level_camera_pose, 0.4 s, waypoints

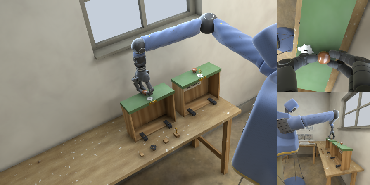R -101 973 1391, 0 100 0, -64 0 77, 27, tips 0 -27 159, 15 23 160, -15 21 160. Base. Camera 1268, -8 57 82, 99 15 0
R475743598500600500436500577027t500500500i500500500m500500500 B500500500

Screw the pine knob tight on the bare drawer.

R475743598500600500414500551038t500493500i500508499m500508500
